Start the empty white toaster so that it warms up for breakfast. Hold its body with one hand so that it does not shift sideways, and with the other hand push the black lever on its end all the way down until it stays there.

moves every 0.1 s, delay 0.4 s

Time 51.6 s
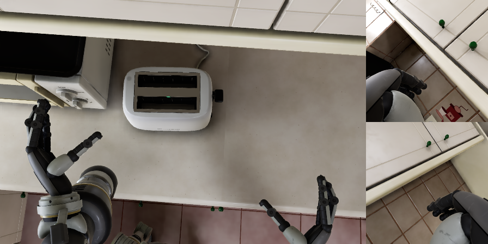C579 R543643247464512593589475538081t513490603i518589604m503590605r489590602l476588586e569715177 L454631275550495586586506450081t513510603i518411604m503411605r489410602l476412586e446711250

hold
Rt506503501i500503499m500501500
Rt531522501i501508497m500508499r500503499
Rt549548489i503521488m500521494r499511496l498504498
Rt544570472i504527481m500528489r497524487l495508494
Rt512577460i504524481m500526486r496526483l492513488
Rt490556467i502514486m500519486r497519486l492513488
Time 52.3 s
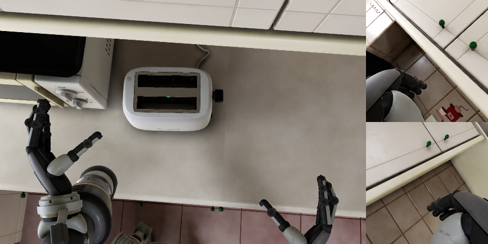C579 R543643247464512593589475538081t516491604i518590604m503590605r489590602l476588586e569715177 L454631275550495586586506450081t513510603i518411604m503411605r489410602l476412586e446711250

Ri501503497m500508493r499507493l495507493
Rt489509497i499497503m500502499
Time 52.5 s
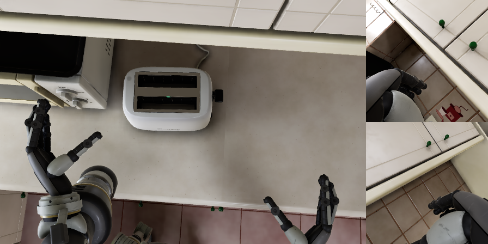C579 R543643247464512593589475538072t551517601i519602598m503603603r489596600l476589585e569715177 L454631275550495586586506450081t513510603i518411604m503411605r489410602l476412586e446711250

Rt495496504i494478517m500481512r500490508l499498501
Rt493483510i492450524m500436512r502456516l501483510
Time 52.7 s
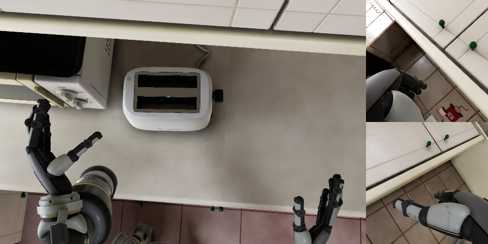C579 R543643247464512593589475538049t568555581i521615588m503617596r487611592l472593582e569715177 L454631275550495586586506450081t513510603i518411604m503411605r489410602l476412586e446711250

Rt485471509i494433518m501418486r504424497l508449508
Rt475462501i497445507m502433464r506427465l513435483
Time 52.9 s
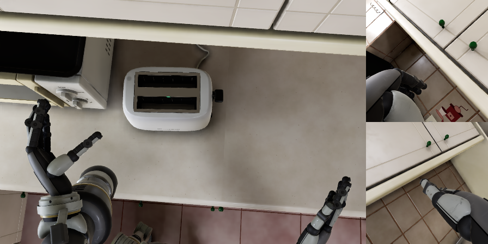C579 R543643247464512593589475538026t552584564i522619584m503626589r486618585l468601575e569715177 L454631275550495586586506450081t513510603i518411604m503411605r489410602l476412586e446711250

Rt476467496r505457456l511450467
Rt483478496i501486497l507480468
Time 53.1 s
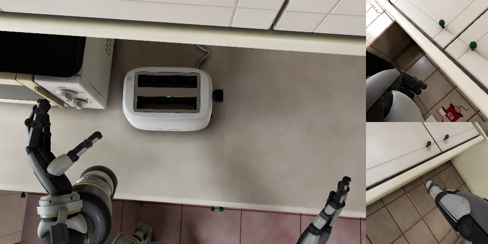C579 R543643247464512593589475538017t549582567i519608594m503616597r486614589l467599576e569715177 L454631275550495586586506450081t513510603i518411604m503411605r489410602l476412586e446711250

Rt492490498i500494498m501498494l503498486
Rt497497497m500500495r500500497l501500495
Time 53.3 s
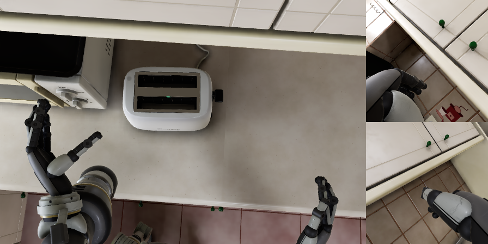C579 R543643247464512593589475538000t540566574i514564608m504553594r487559596l472568587e569715177 L454631275550495586586506450081t513510603i518411604m503411605r489410602l476412586e446711250

R500502502499499498500t497498498i500498499l501500497 L504503501500500502500t500497501i500503501m500504500r500504500l500503502e504504497
R499505504499497496500t498499498i500499500 L511507502500501505500t500493501i500507501m500507500r500507500l500505503e511511492
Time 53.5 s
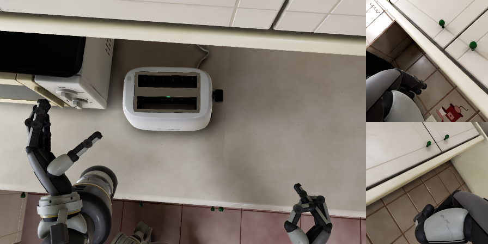C579 R543643247464512593589475538000t528548572i514547607m505538571r492534566l478534567e569715177 L454631275550495586586506450081t513510603i518411604m503411605r489410602l476412586e446711250

R499508507498494493500 L519513503500502510500t500490501i500510501m500510500r500510500l500508504e509517489
R498511510496492490500 L524518503500502513500t500493502i500504501m500502500r500506500l500504502
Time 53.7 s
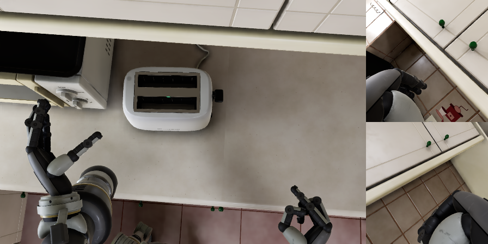C579 R543643247464512593589475538000t520539570i514542605m505536566r492534557l481532553e569715177 L454631275550495586586506450081t513510603i518411604m503411605r489410602l476412586e446711250

R497514513495491488500 L525522503499503516500t500478501i500511501m500506500r500506500l500504502
R496516514495490487500 L524524503499503518500t500499500i500501500m500502500r500501500l500501500
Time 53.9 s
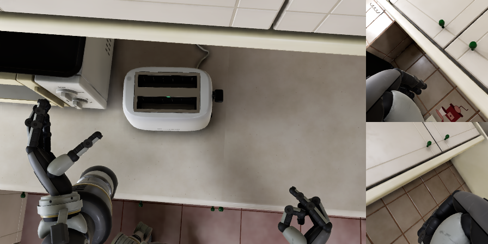C579 R543644247464513592589475538000t519538568i514541605m505537563r492534556l481532551e570715177 L454631276550495586586507450081t513510603i518411604m503411605r489411602l476413586e447711250

R497517515495489486500 L521524503499503518500i500501499m500505500r500502500l500502501
R497518515495489486500 L518524504498503518500t500508499m500501500r500501500e480514493
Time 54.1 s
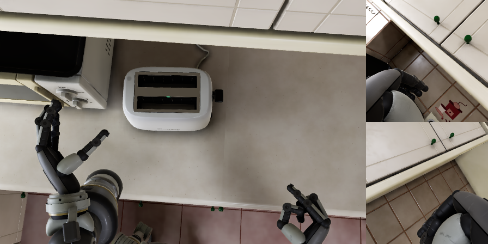C579 R543646249460517590585470544000t518537568i514541605m505537562r492534556l482532550e572715174 L460635276552500585584515448071t513502605i518420606m503418605r489418602l476418589e449717247

R496518516496489486500 L516524505497503518500t501485499i500508500m500506499e479510495
R496518516496489486500 L513524505497503518500t500502499i500501500m500501500e480508496
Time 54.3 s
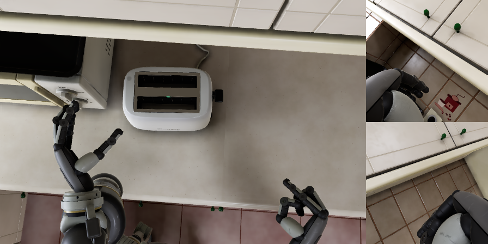C579 R542649252456524586578464550000t518537567i514541605m505537562r492534556l482533550e574715171 L465640277554507584581525447060t513494606i518423607m503420605r490421602l476419590e446721245

R497520516496489486500 L510523505497503518500t500500499i500502500m500501500
R496520517496489486500 L507522505496503518500t499509499i500496499m500498500
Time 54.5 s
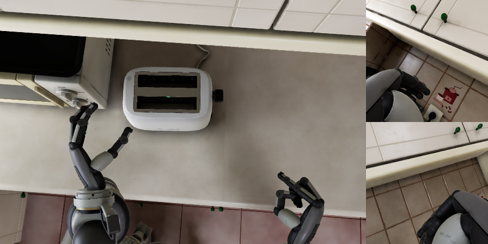C579 R541652254453530583572459556000t518537567i514540605m505537562r492534556l482533550e576714170 L468644277554513583577533445061t513496606i518423606m503421605r490421602l477421590e444723244

R495520517496489487500 L504522504495502518500
R495520517496489487500 L502522504495502518500t500502500i500498500m500499500
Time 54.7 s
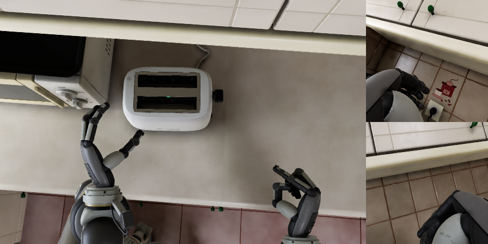C579 R540656257450538578563454563000t518537567i514540605m505537562r492534556l482533550e578713168 L472649278553521582571542443061t513497605i518423606m503423605r490422602l477421590e440725242

R496522518496489486500 L501524504494503518500
R496522519496489486500 L499524504494503517500e479500498
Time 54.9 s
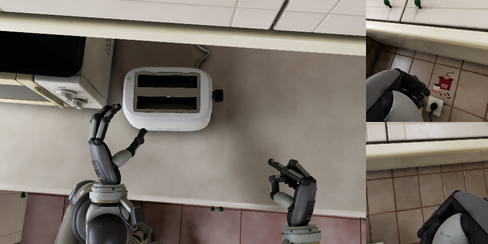C579 R540661261448546572553450569000t518537567i514540605m505537562r492534556l482533550e580711167 L474655279551530580564549441058t513495605i518425606m503424605r490422602l477421590e436727242

R495523519496489486500 L496525503493503517500e478500498
R494524519497489486500 L495525501493503517500e479500498
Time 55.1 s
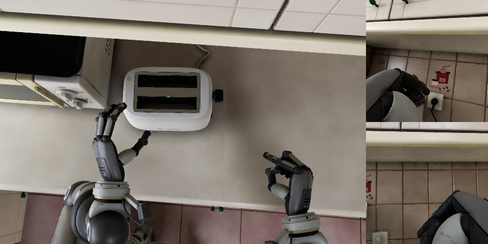C579 R538665264447553566542448575000t518537567i514540605m505537562r492534556l482533550e581709167 L475660280548539578556555438062t512498605i518423605m503423605r490422602l477421590e432727241

R494525519497489486500 L495526500493503517500
R494525520497489486500 L494528500492503517500
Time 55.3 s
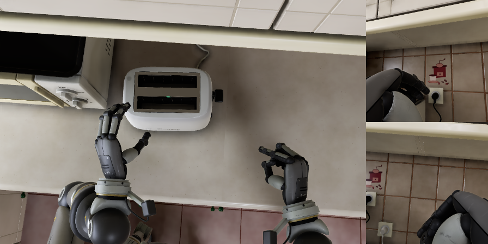C579 R537672269448562559527446580000t518537567i514540605m505537562r492534556l482533550e582705168 L475667281542551575544560434063t512499605i518422605m503423605r490422602l477421590e426728241

R493525520497489486500 L492529499491503516500
R493527521497489485500 L492530497491504516500
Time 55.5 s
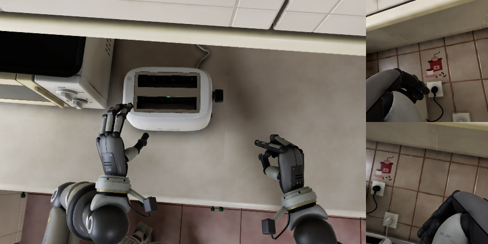C579 R536677273450569553515447583000t518537567i514540605m505537562r492534556l482533550e581703170 L474672281537560571535562430063t512499605i518422605m503423605r490422602l477421590e421728240

R494526520498489486500 L493530496492504515500
R494523518498490488500 L493528496492504513500e481501493
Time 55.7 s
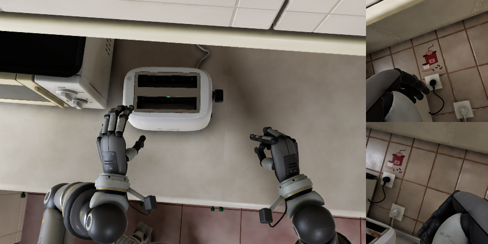C579 R536681276453573549506447585000t518537567i514540605m505537562r492534556l482533550e581702172 L473677281532565569528562427063t512499605i518422605m503423605r490422602l477421590e419728240

R495520514499493490500 L494523496493503510500e484500494
R496515511499495492500 L496518496495502508500
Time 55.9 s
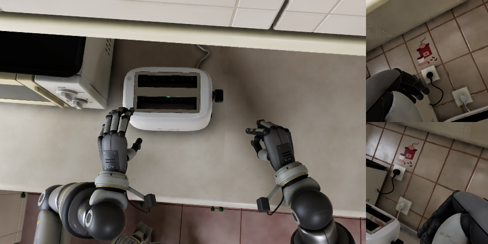C579 R534687280457579543493449586000t518537567i514540605m505537562r492534556l482533550e579700175 L471683281525573563519561423063t512499605i518422605m503423605r490422602l477421590e415728238

R498509507499497495500 L498511497497502505500
R499504503 L499505499
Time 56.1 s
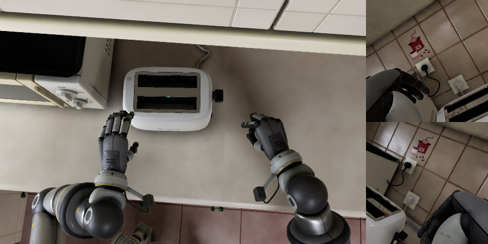C579 R533694285463585537478453586000t518537567i514540605m505537562r492534556l482533550e575699181 L469691280517580557508557418063t512499605i518422605m503423605r490422602l477421590e409729236

hold
hold
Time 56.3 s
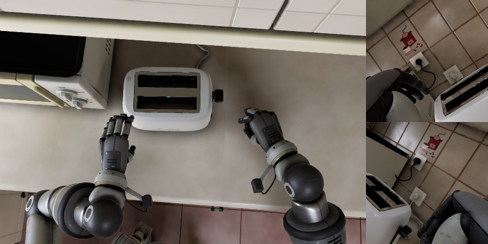C579 R532697287466587535472455585000t518537567i514540605m505537562r492534556l482533550e574698183 L468695279513583554503554416063t512499605i518422605m503423605r490422602l477421590e408729235

R500500501 L501500501
R498502504 L501502508i500501500r500501500
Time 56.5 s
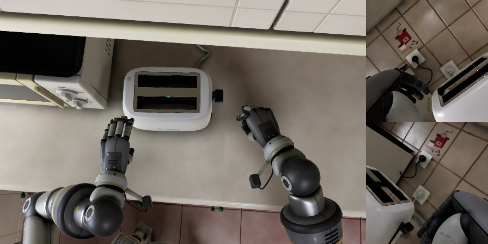C579 R532699289469589534468457584000t518537567i514540605m505537562r492534556l482533550e572698184 L467698278510585551500552414063t512499605i518422605m503423605r490422602l477421590e406729234

R496503509 L500505516t500499500m500502500r500502500l500502501
R492505515 L500510524m500501500r500503500
R488507520 L500514529t500494500i500503500m500502500r500504500l500504501
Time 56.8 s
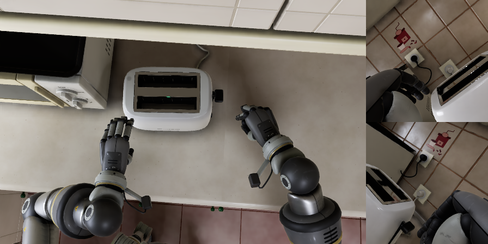C579 R532699289469589534468457585000t518537567i514540605m505537562r492534556l482533550e572698184 L467698278510585551499552414063t512499605i518422605m503423605r490422602l477421590e406729234

R487510524 L500517529t500498500m500503500l500502501
R487512524 L500517525t501500500i500500499m500501500l500502500
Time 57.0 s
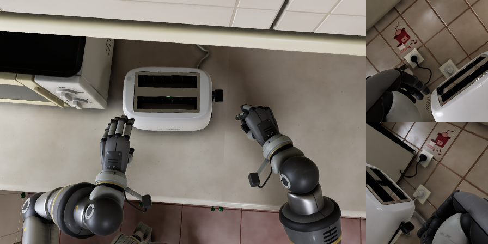C579 R531700290469589534468457585000t518537567i514540605m505537562r492534556l482533550e572698185 L467698279510585551500551414063t512499605i518423605m503423605r490422602l477421590e406729234

R488513522 L500515517t500496500i500502500m500503500r500501500l500501500
R490513518 L500512509t500499500i500501500m500501500r500501500l500502500
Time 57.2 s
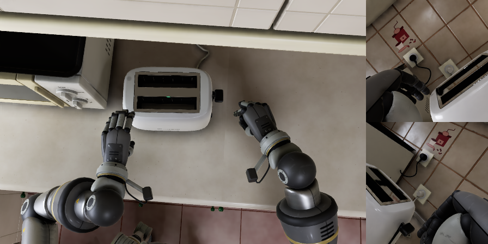C579 R529701294469589534468457585000t518537567i514540605m505537562r492534556l482533550e568697189 L467701286510585551499551414062t512498605i518423605m503424605r490424602l477423591e404730233

R493512513 L501510504t500496500i500505500m500505500r500505500l500504500
R496511508 L501508501t500496500i500505500m500505500l500506500e497501497
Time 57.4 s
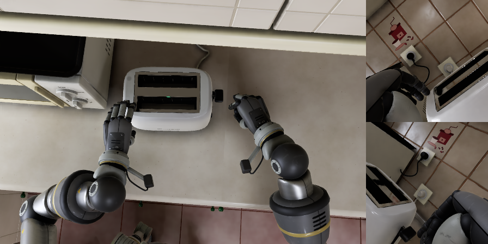C579 R527703298469589533468457585000t518537567i514540605m505537562r492534556l482533550e565697191 L467704291510585551499551414057t513495605i518425605m503425605r490426602l477425592e404730232

R498510504 L500506500i500505500m500505500r500505500e497499498
R500510502 L500506500t500500499i500501500m500501500r500504500
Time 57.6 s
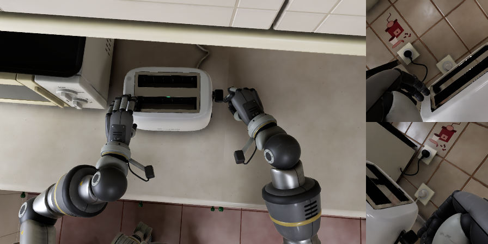C579 R525706302469589533468457585000t518537567i514540605m505537562r492534556l482533550e560697195 L467707295510585551499551414058t513496605i518425605m503426605r490427602l477426592e403731231

R500512501 Lt500496500i500502500m500502500
R500515501 Lt500494500i500503500m500503500
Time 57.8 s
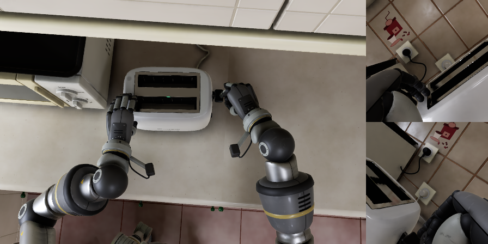C579 R523709306469589533468457585000t518537567i514540605m505537562r492534556l482533550e556697197 L468710296511585551500552414053t513493605i518428605m503427605r490429602l477428592e402732230

R500521501
R500524501
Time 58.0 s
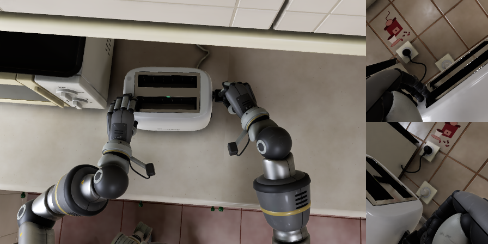C579 R522711306469589534468457585000t518537567i514540605m505537562r492534556l482533550e555698197 L467710296510585552500552415051t513492605i518430605m504427605r490432602l477432592e402732230

R500526501e499509498
R500528501
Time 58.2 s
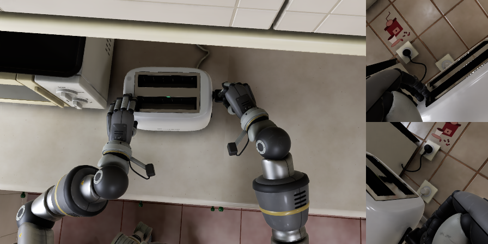C579 R522713306469589534468457584000t518537567i514540605m505537562r492534556l482533550e555699197 L467710295510585552500553415051t513491604i518430605m504426605r490434602l477432592e402732230

R500527501
R500525501
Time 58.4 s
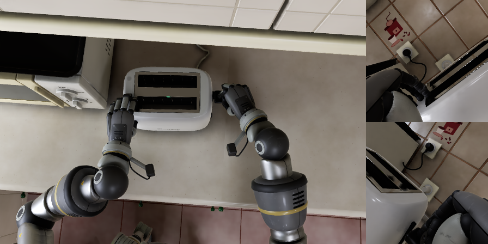C579 R523715306469589534468457584000t518537567i514541605m505537562r492534556l482533550e555700197 L467710295510585552500553415050t513490605i518430605m504426605r490434602l477432592e402732230

R500523501i500499500 L501505502
R500519501
